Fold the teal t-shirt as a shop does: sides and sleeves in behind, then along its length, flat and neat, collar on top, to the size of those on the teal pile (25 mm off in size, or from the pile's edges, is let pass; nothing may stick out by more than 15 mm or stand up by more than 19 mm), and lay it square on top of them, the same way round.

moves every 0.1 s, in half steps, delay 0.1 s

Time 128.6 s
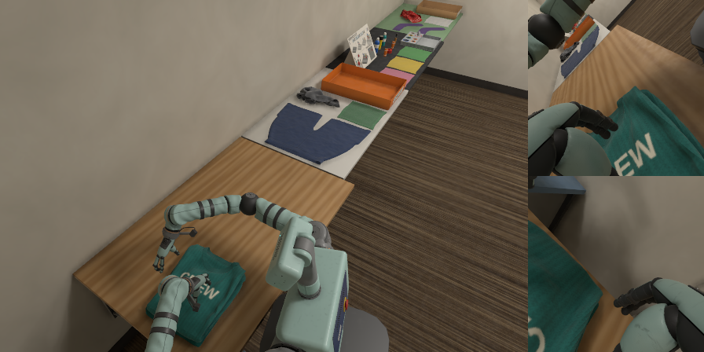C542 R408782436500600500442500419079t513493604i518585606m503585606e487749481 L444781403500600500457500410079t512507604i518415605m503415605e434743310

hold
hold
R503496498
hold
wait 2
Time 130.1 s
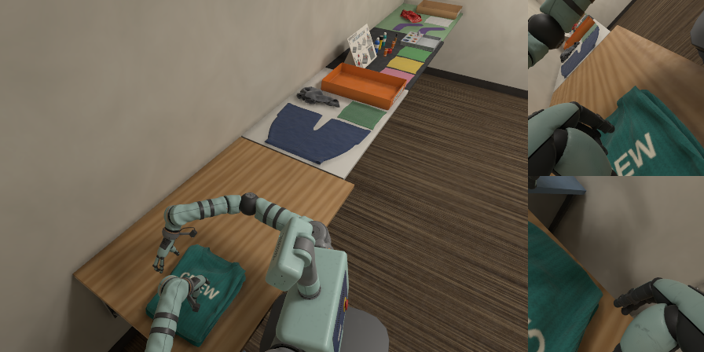C542 R408782436500600500442500419079t513493604i518585606m503585606e487749481 L444781403500600500457500410059t512511603i513415605m505464563e434743310

Lm500500499
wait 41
R506498501 L506500501
R507500502 L510502503501500502500t501498500i500498499
R510502503 L514504502502500506500t501500500i500497499
R514506504 L520506502503500508500t500499500i500497499
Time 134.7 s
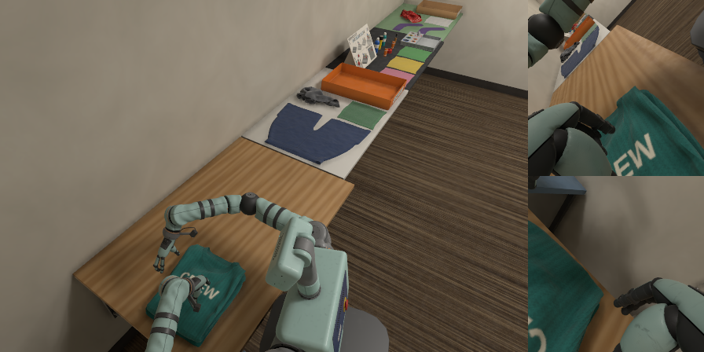C542 R408782436500600500442500419079t513493604i518585606m503585606e488749482 L445782403499600501457500410057t513510603i513415605m505464562e434743310

R518508506e509502511 L522510503505500509500
R521508507 L525514503506502511500t500499501i500498500
R521508507 L527514504507502512500i500498499
R518510506 L529514505507500512500i500499500
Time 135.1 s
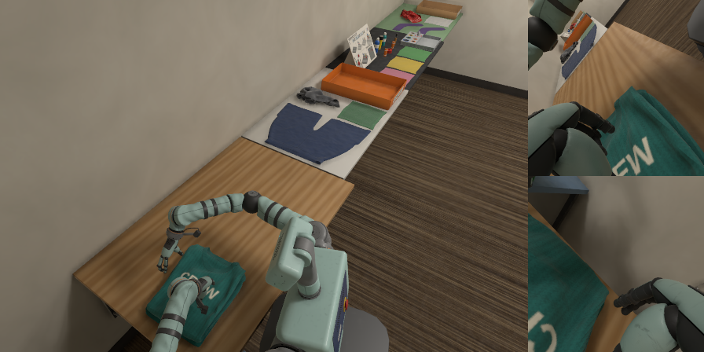C542 R412785438500600500442500419079t513493604i518585606m503585606e491750486 L449785404491600505456500410058t513509603i513413605m505464562e435744310

R518512506 L529514505508500514500
R519512508 L527514504508502517500t500499500i500501500
R521510507 L527514504508502517500
R519510505 L528516503508500517500i500501500
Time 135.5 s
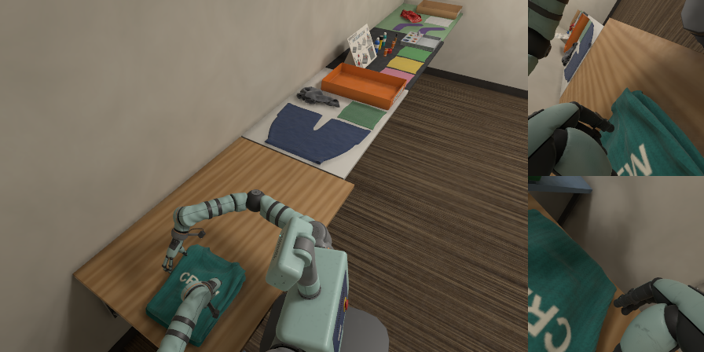C542 R415788439500600500442500419079t513493604i518585606m503585606e494752489 L454789405480597511456501410057t513508604i513413604m505464562e434747310

R518512506 L528516503508500517500
R519512505 L528514503509502518500t500499501
R518512506 L528516503509502518500
R517514505 L528516503509502518500i500501501
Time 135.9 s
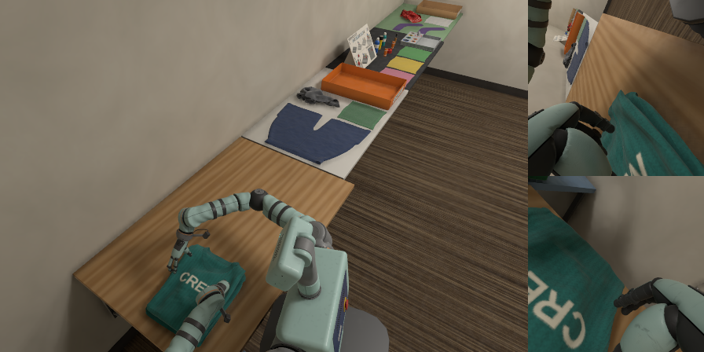C542 R419791441500600500442500419079t513493604i518585606m503585606e497754491 L460793407467593517455501411056t513508604i513414604m505464562e434752312

R515516503 L527516504511502520500
R514516504 L527518504511502520500t500499500i500502500
R511516504 L525518503511500520500i500502500
R510518500 L525518503512500521500t500499500
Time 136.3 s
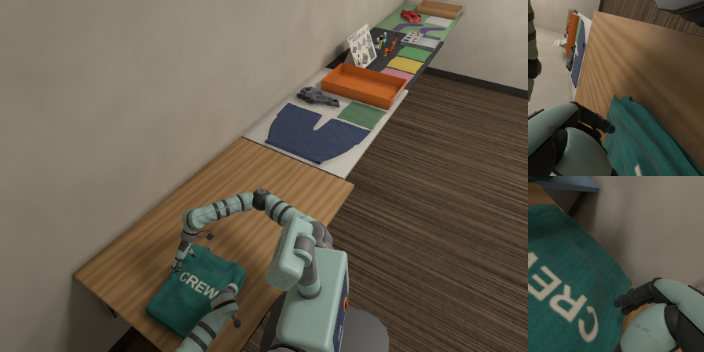C542 R422796442500600500442500419079t513493604i518585606m503585606e500756493 L465797408454586525454501411054t513506604i513416605m505464562e435761316

R507518499 L527518504510502523500t500499500
R506520501 L525520506510502523500t500498500i500501500
R506520501 L524520504512502521500
R504520499 L524520504513502523500i500502500
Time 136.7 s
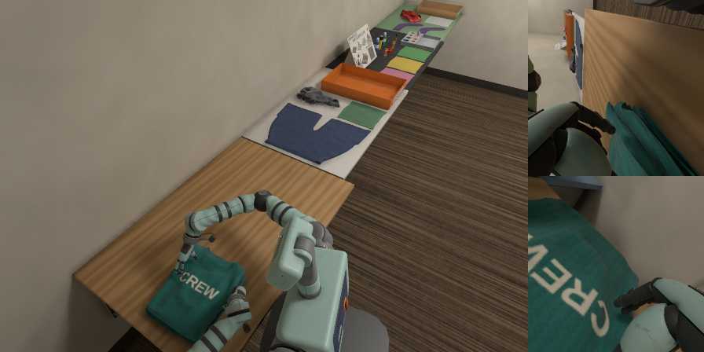C542 R423800443500600500442500419079t513493604i518585606m503585606e501759493 L469801410441574532453501412052t513505604i513417605m505464562e438772319

R504520499 L524522504511502524500t500499500
R504518499 L521522504511500524500t500499500i500502500
R503516498 L515518503512500521500
R502512499 L514516502511502520500t499499500
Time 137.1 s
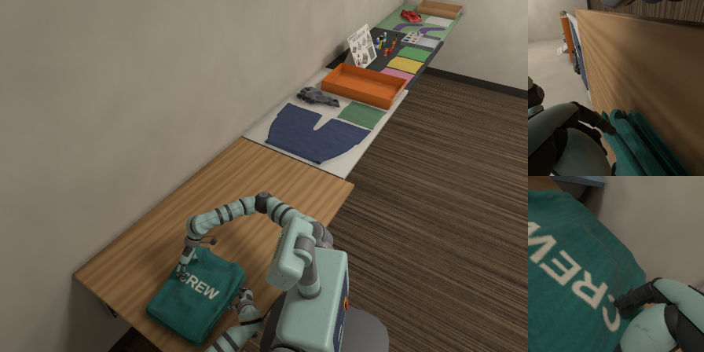C542 R424805443500600500442500419079t513493604i518585606m503585606e501762493 L473806411430560539452500412049t513503604i513419605m505464562e444784321

R502508499 L511512501507502515500
R502506499 L507508502506500511500
L503504500
hold
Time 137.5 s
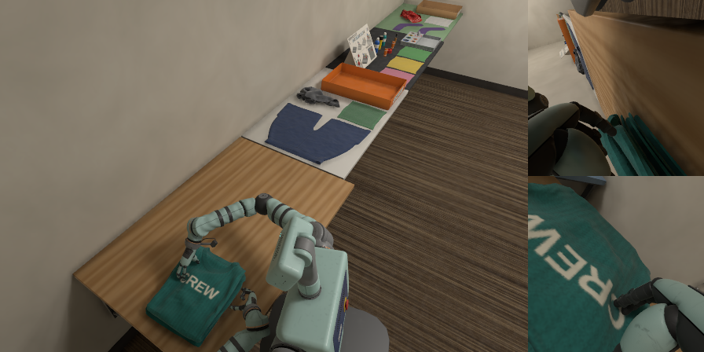C542 R424808443500600500441500419079t513493604i518585606m503585606e502763493 L475808412424550542452500413048t512503604i513420605m505464562e446788321

hold
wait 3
R500498497 L500498497
hold
hold
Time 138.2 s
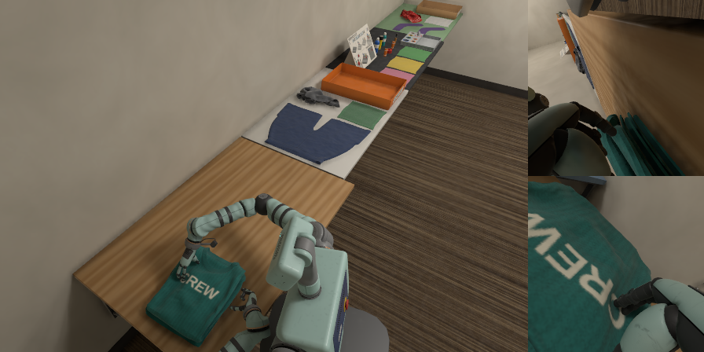C542 R423808442500600500442500419079t513493604i518585606m503585606e501763493 L475809412424550542452500413048t512503604i513420605m505464562e446788320

hold
L500498500
L496500501
L494500502
L492502503
L491502505
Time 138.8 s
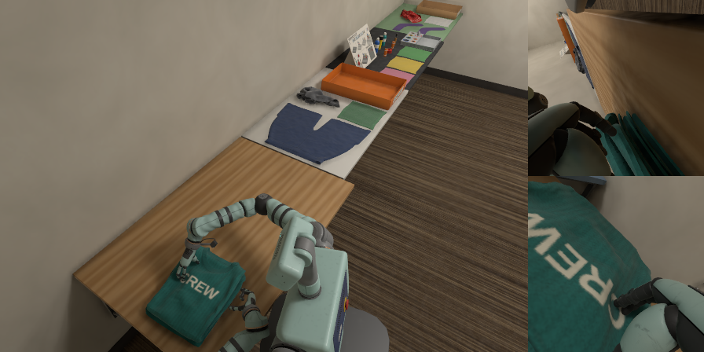C542 R423808442500600500442500419079t513493604i518585606m503585606e501763493 L474809412424550542452500413048t512503604i513420605m505464562e446787320

L489500506
L489500506
L489500506
L491498505e491482502
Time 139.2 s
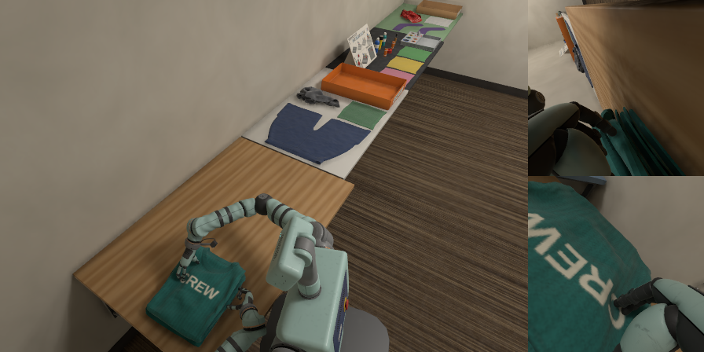C542 R423808442500600500442500419079t513493604i518585606m503585606e501763493 L471810414424550542452500413048t512503604i513420605m505464562e445786320

L491498505
L489498506
L489498506
L489498506
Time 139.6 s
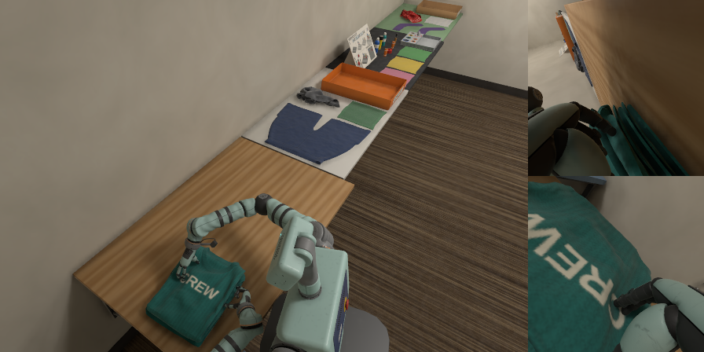C542 R423808442500600500442500419079t513493604i518585606m503585606e501763493 L468810415424550542452500413048t512503604i513420605m505464562e443783321

L489498506
L488498504t501499500
L489498506i499499500
L489498506
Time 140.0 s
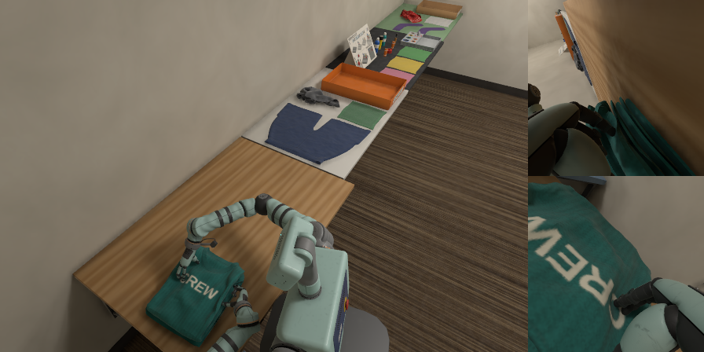C542 R423808442500600500442500419079t513493604i518585606m503585606e501763493 L466810417424550542452500413048t512502604i513420605m505464562e442782321

L491498505
L492498503
L497498502
L498498501t500501500
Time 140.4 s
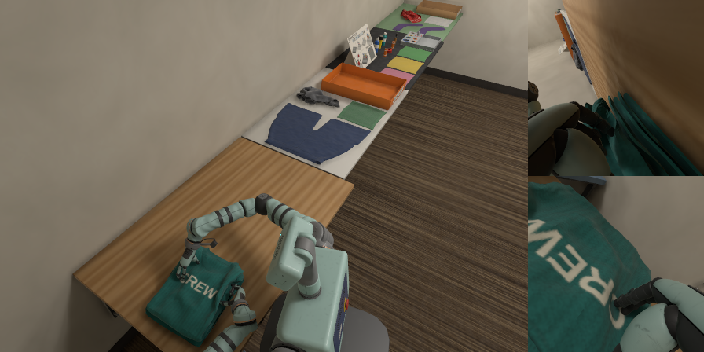C542 R423808442500600500442500419079t513493604i518585606m503585606e501763493 L463810418424550542452500413047t513501604i512419605m505464562e442781321

Li500500501
hold
L502498499
hold
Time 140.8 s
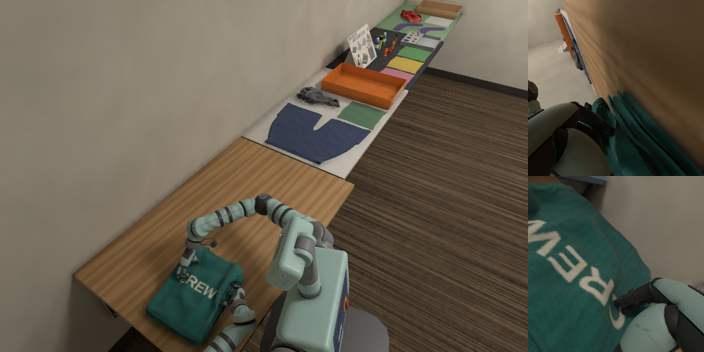C542 R423808442500600500442500419079t513493604i518585606m503585606e501763493 L463810418424550542452500413048t513502604i512419606m505464562e442781321

L502500499t500491501i500506501m500500499
L502502499t501481501i501516502m500500497
L502502499t502471499i502526500
L502502499t501478498i501520499m500500497
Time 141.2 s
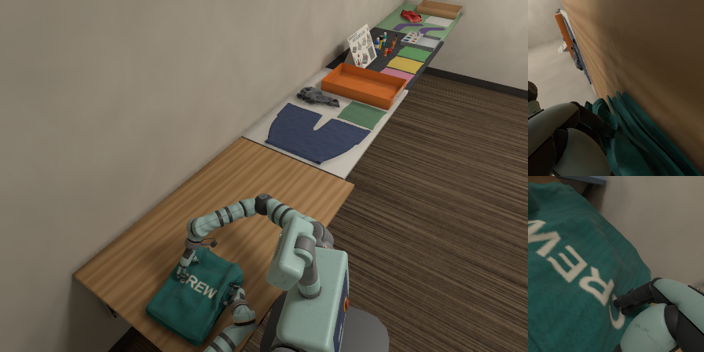C542 R423808442500600500442500419079t513493604i518585606m503585606e501763493 L463811418424550542452500413032t513491605i513429608m505463560e442781321

L502498499t501491498i501508498m500500497
L502492499t501483495i501515494
L506488498t500490498i500510496m500500497
L509486495t500495500i500504499
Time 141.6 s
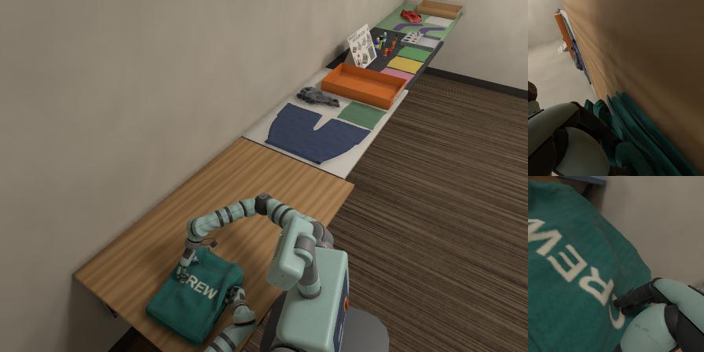C542 R423808442500600500442500419079t513493604i518585606m503585606e501763493 L463811418424550542452500413001t514470602i514449604m505463557e442781321

L514484492t499502501i499497501m500500498
L518484488m500499499
L521486488t499502501i499498501m500500501
L524486489t500502501i500498501m500500502e501502504
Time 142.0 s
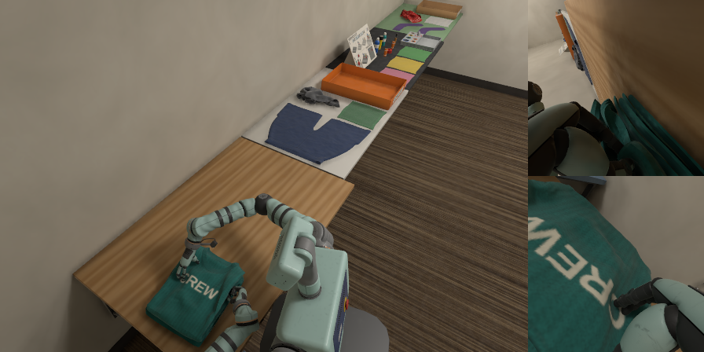C542 R423808442500600500442500419079t513493604i518585606m503585606e501763493 L467808416424550542451500413001t513469603i513449604m505463555e443782321

L524486486t500509501i500495501m500500505
L526486484t500514501i500490501m500500504
L518486488498500497500t500517500i500486500
L505486493495500491500t500518500i500483500m500500502
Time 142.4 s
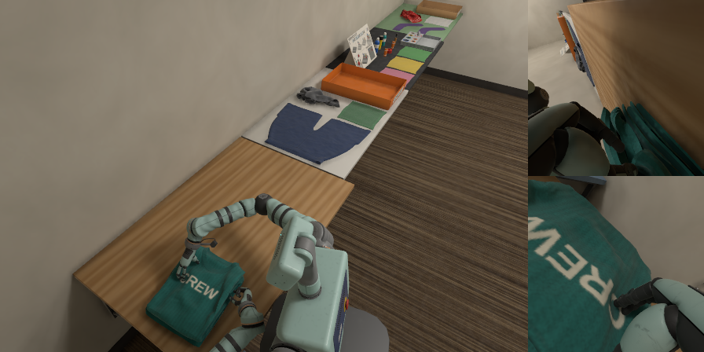C542 R423808442500600500442500419079t513493604i518585606m503585606e501763493 L472806413425551542451500413015t513480604i513441606m505463559e443783321

L496480495492500483500t500519500i500482500m500500503
L492474493487498477500t500515500i500486500
L487470493486498473500
L485468491486498473500
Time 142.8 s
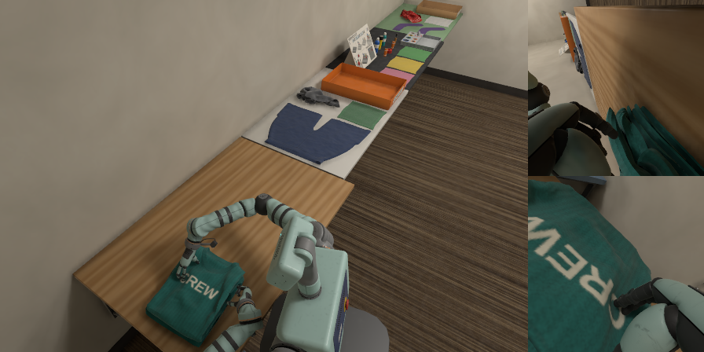C542 R423808442500600500442500419079t513493604i518585606m503585606e501763493 L470802412432564537452500412045t513500604i513421606m505463562e440775321

L481466489486498473500
L478468492486498473500
L475470491486498473500
L475472491486498473500
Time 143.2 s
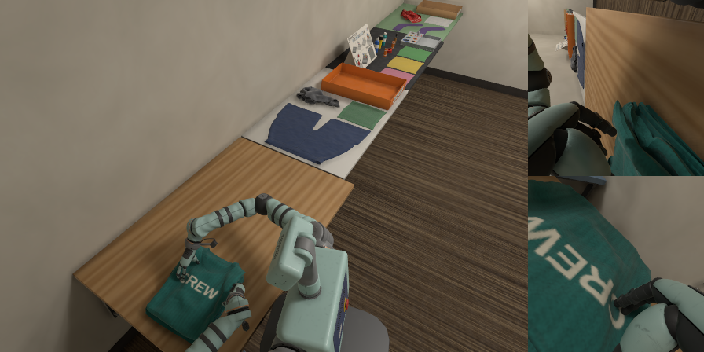C542 R423808442500600500442500419079t513493604i518585606m503585606e501763493 L466796410447580528453501411048t513503604i513419605m505463562e435761317

L474472493487498474500
L474474493487500474500
L473476491487500477500
L473476491487498477500
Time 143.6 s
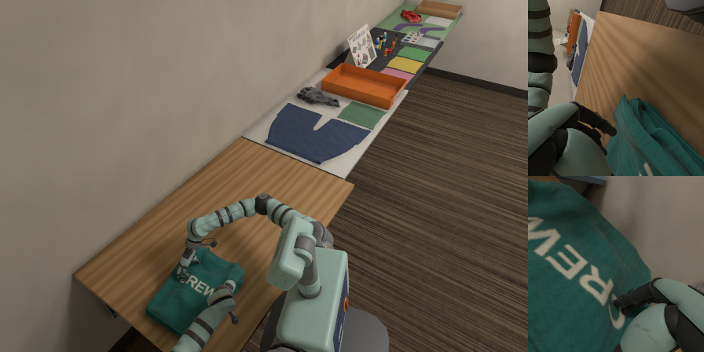C542 R423808442500600500442500419079t513493604i518585606m503585606e501763493 L461791408464591519454501411048t513503604i513419605m505463562e434750313

L473478491490498477500
L471478492490498477500
L470480491488498479500
L470482491489498480500
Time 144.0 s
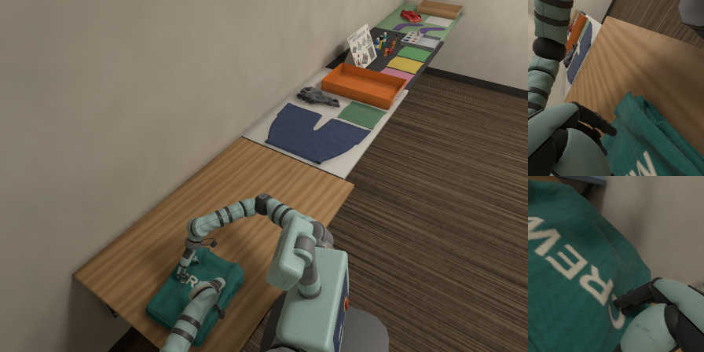C542 R423808442500600500442500419079t513493604i518585606m503585606e501763493 L454786406480597511456501410048t513503604i513419605m505463562e434744310

L470482491491500482500
L470482491490500485500
L473484491492498486500
L475486491493498488500
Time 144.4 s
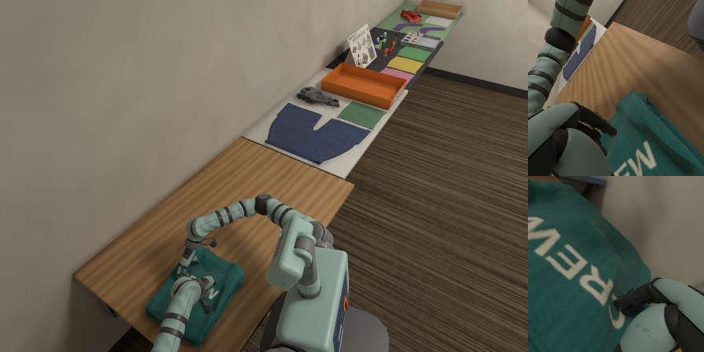C542 R423808442500600500442500419079t513493604i518585606m503585606e501763493 L448783404493600503456500410048t513503604i513419605m505463562e435742310

L481488492495500491500
L488490494498500494500
L495494497
hold
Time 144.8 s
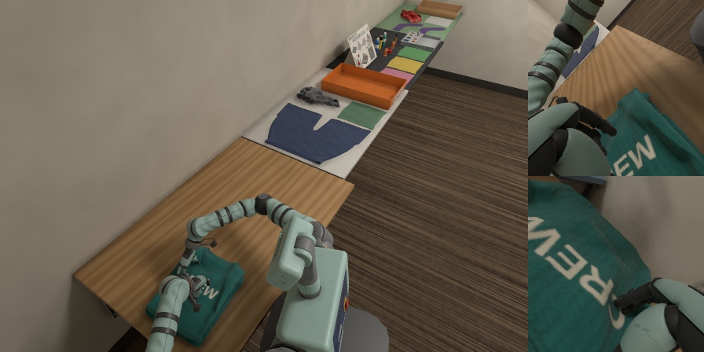C542 R423808442500600500442500419079t513493604i518585606m503585606e502763493 L444781403500600501457501410048t513503604i513419605m505463562e435742310

L502498499
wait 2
L511500504
L524506514
L535510521
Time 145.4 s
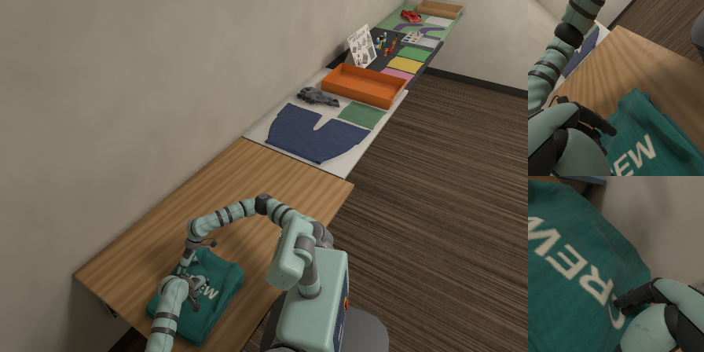C542 R423808442500600500442500419079t513493604i518585606m503585606e502763493 L445782404500600501457500410048t513503604i513419605m505463562e434742311

L543510525
L543510525
L540510522
L527506514500500500500e498498520
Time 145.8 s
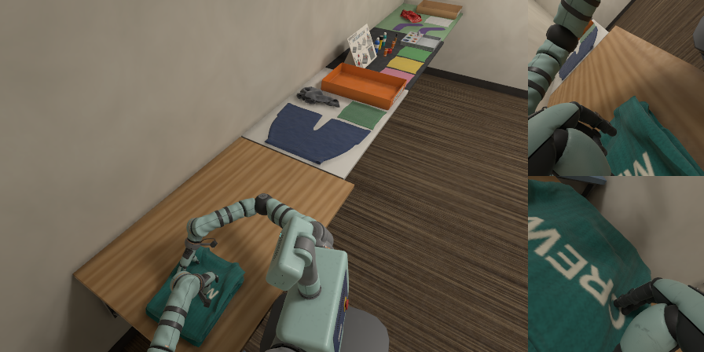C542 R423808442500600500442500419079t513493604i518585606m503585606e501763493 L453785409500600500457500410048t513503604i513419605m505463562e433743317

hold
L504498499
hold
hold
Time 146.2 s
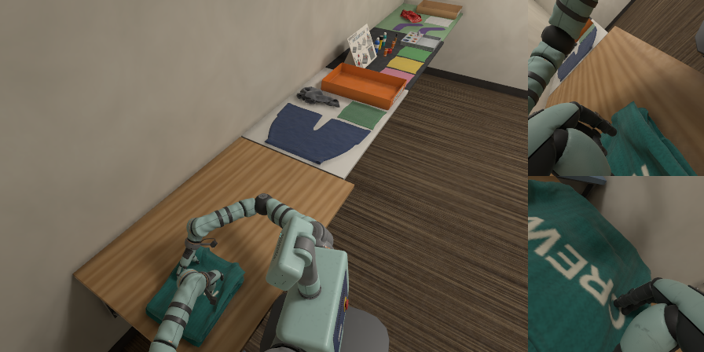C542 R423808442500600500442500419079t513493604i518585606m503585606e501763493 L456786410500600500457500410048t513503604i513419605m505463562e433742318

L505500503
L511504507
L516510510
L520516515
L522518518
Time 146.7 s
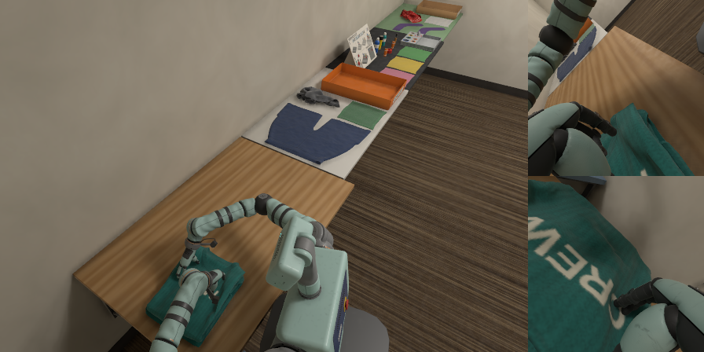C542 R423808442500600500442500419079t513493604i518585606m503585606e501763493 L458788413500600500457500410048t513503604i513419605m505463562e433744321

L522518518
L521518517
L520520515
L518524514
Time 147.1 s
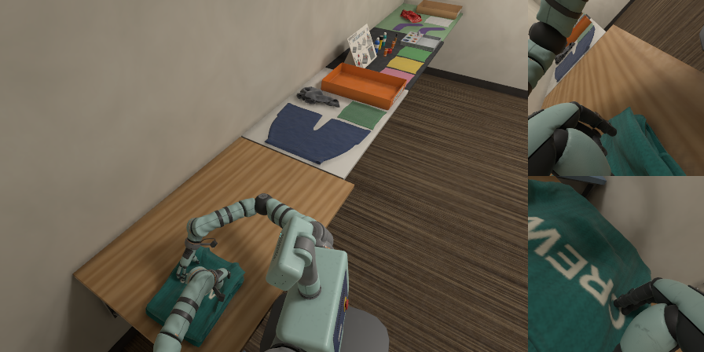C542 R423808442500600500442500419079t513493604i518585606m503585606e501763493 L462793417500600500457500410048t513503604i513419605m505463562e433746327

L514526512
L509528508
L502530503
L501532502
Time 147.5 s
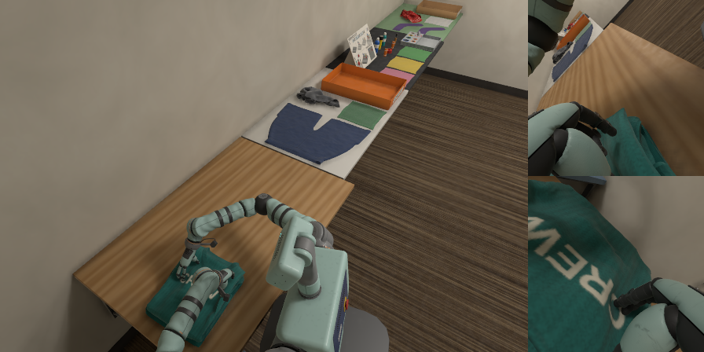C542 R423808443500600500442500419079t513493604i518585606m503585606e501763493 L465799419500600500457500410048t513503604i513419605m505463562e434751329

L500532500
L500532500
L500530500
L500522500
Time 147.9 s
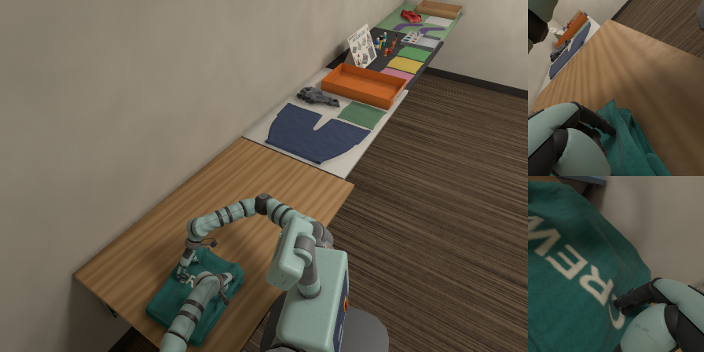C542 R423808442500600500442500419079t513493604i518585606m503585606e501763493 L464807420500600500457500410048t513503604i513419605m505463562e434756330

L500514500
L500506497
hold
L502498499
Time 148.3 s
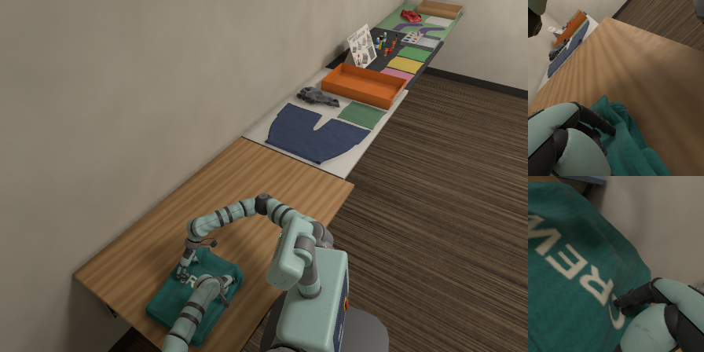C542 R423808442500600500442500419079t513493604i518585606m503585606e501763493 L464810420500600500457500410048t513503604i513419605m505463562e434758329

Li499500500
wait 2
L502494499
L502488499
L502480499
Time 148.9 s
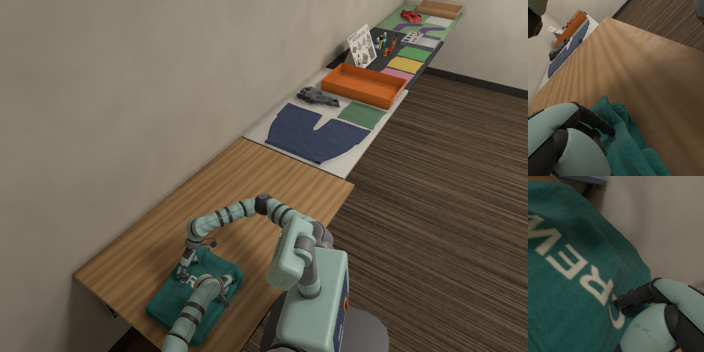C542 R423808442500600500442500419079t513493604i518585606m503585606e501763493 L464809420500600500457500410048t513502604i512419605m505463562e434757330

L502476499i500501500
L502472499
L503470498i501500500
L503470500
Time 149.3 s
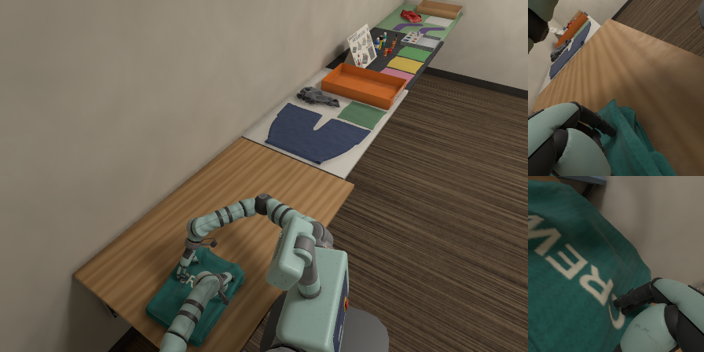C542 R423808442500600500442500419079t513493604i518585606m503585606e501763493 L464804420500600500457500410048t513502604i512420605m505463562e434753330

L505472503
L507476509
L511480514
L515486519
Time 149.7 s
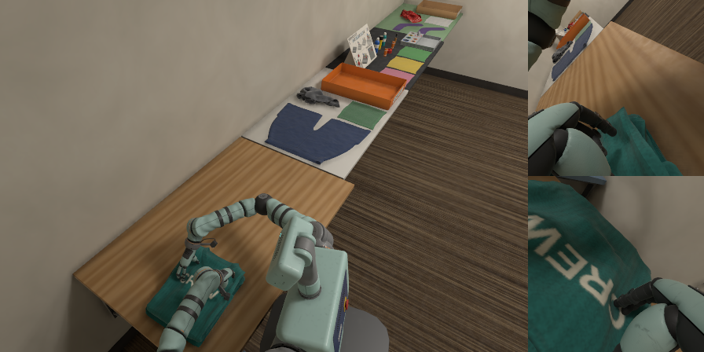C542 R423808442500600500442500419079t513493604i518585606m503585606e501763493 L465799422500600500457500410048t513502604i513419605m505463562e434750332

L516494520
L514504517
L508512514
L503520508
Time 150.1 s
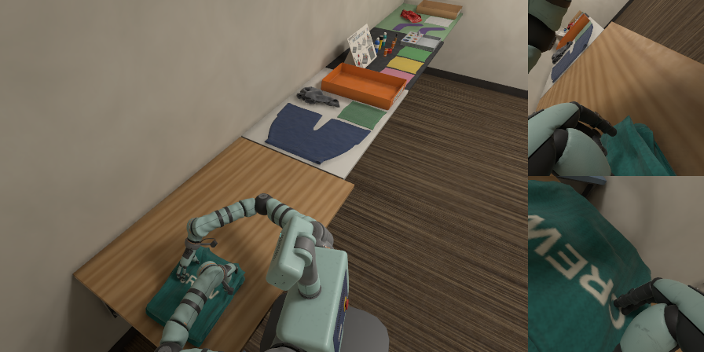C542 R423808443500600500442500419079t513493604i518585606m503585606e501763493 L468800427500600500457500410048t513502604i513419605m505463562e434751337

L501524502
L502524499
L502524499
L502522499
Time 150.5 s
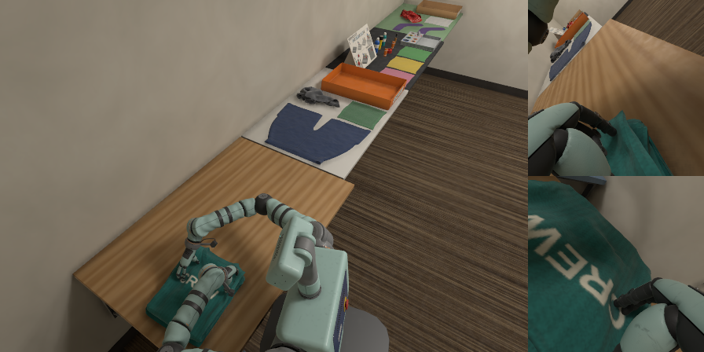C542 R423808442500600500442500419079t513493604i518585606m503585606e501763493 L468806427500600500457500410048t513502604i513419605m505463562e435755337

L502520499
L502514499
L500508497
hold
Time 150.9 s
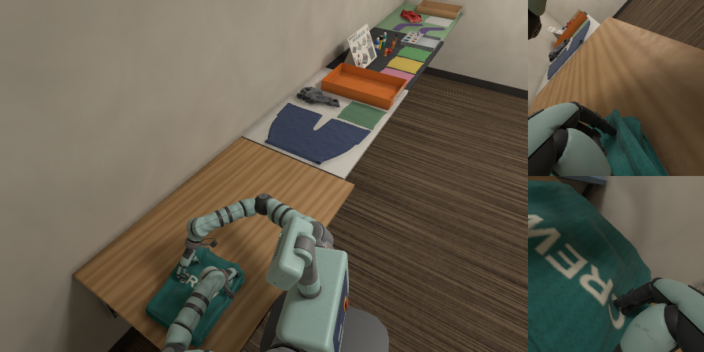C542 R423808443500600500442500419079t513493604i518585606m503585606e501763493 L468810427500600500457500410048t513502604i513419605m505463562e435758338

Li499500500
L502498499
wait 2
R502484499 L502488499
R502472499 L502476499
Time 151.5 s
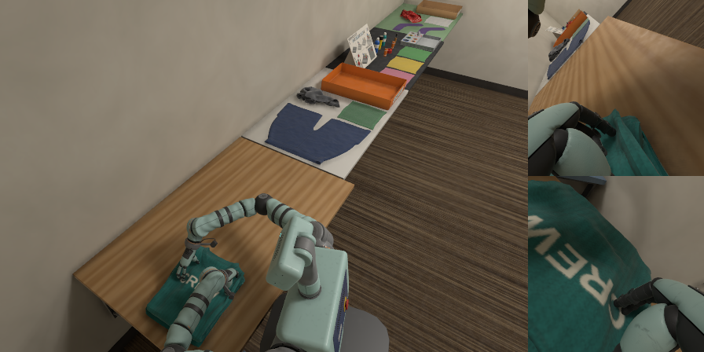C542 R423807443500600500442500419079t513493604i518585606m503585606e501762493 L468809427500600500457500410048t513502604i512419605m505463562e435757338

R503456500 L502462496
R502444503 L501452494
R502442512 L498448494
R502444519 L494448489
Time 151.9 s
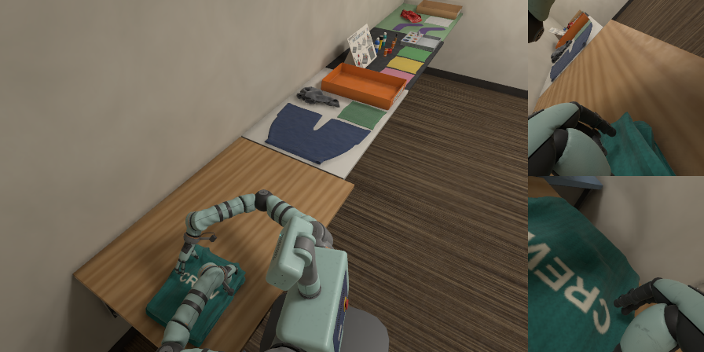C542 R424796444500600500442500419079t513493604i518585606m503585606e502757494 L467800427500600500457500410048t513502604i512419605m505463562e434751337

R504448528 L487452480
R505452535 L484458474
R505454539 L479464471
R507458541 L477466467
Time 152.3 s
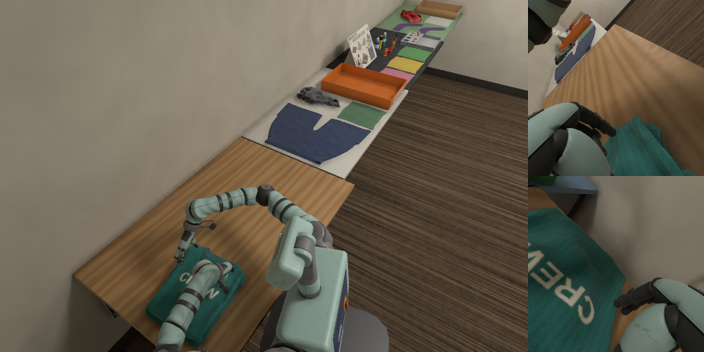C542 R424786452500600500442500419079t513493604i518585606m503585606e504751497 L463791422500600500457500410048t513502604i512419605m505463562e433745331

R511462543 L475468466
R515466544 L474472464
R519470546 L475476461
R520474545 L475480461
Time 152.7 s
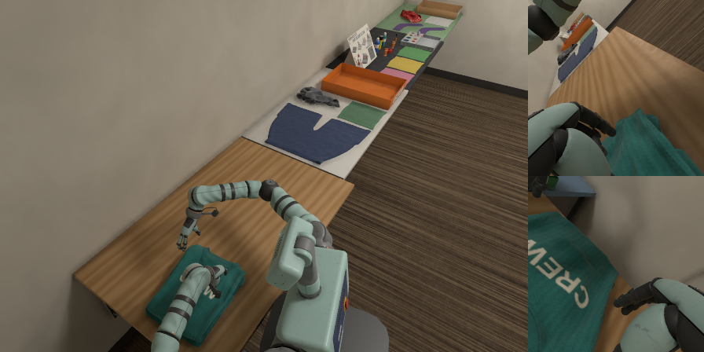C542 R427779462500600500442500419079t513493604i518585606m503585606e508747500 L457785414500600501457500410048t513502604i512419605m505463562e433742322

R516478536 L479484471
R511484524 L485490478
R509492511 L494494487
hold
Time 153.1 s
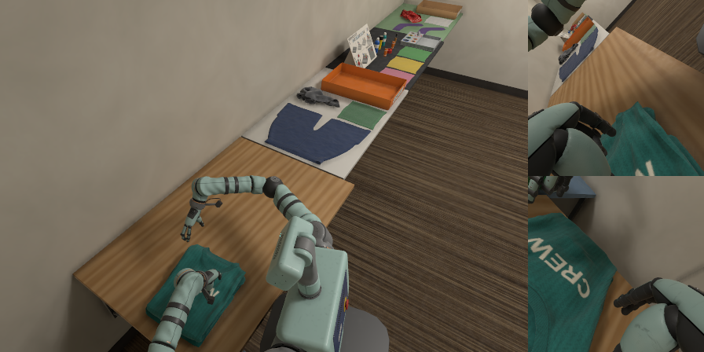C542 R429776468500600500442500419079t513493604i518585606m503585606e511746502 L454783409500600500457500410048t513502604i512419605m505463562e434741317

hold
hold
R515492509 L487492490
R531488519 L472488481
R539486523 L466484476
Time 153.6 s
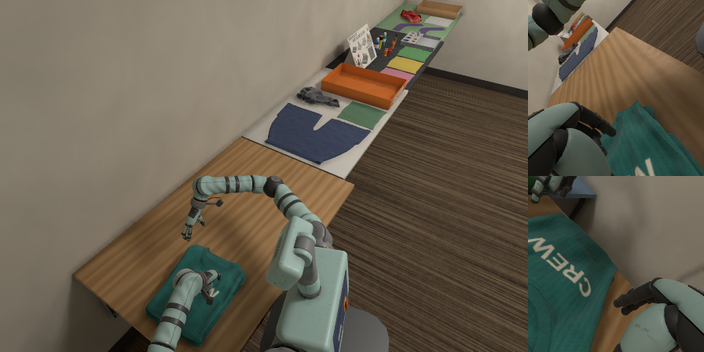C542 R431776470500600500442500419079t513493604i518585606m503585606e515745503 L452782408500600500457500410048t513502604i512419605m505463562e434741315

R540484525 L462482474
R540484525 L462484474
R533488522e529486510 L467486478
R520492512 L482490486
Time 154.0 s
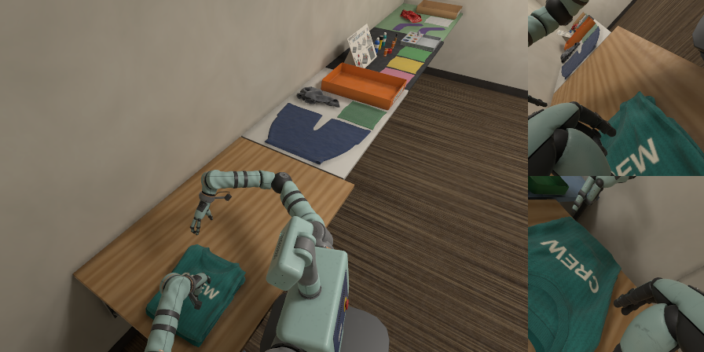C542 R440773476500600500442500419079t513493604i518585606m503585606e523743507 L443779403500600500457500410048t513502604i512419605m505463562e435741310

hold
hold
hold
R497500492500498500500
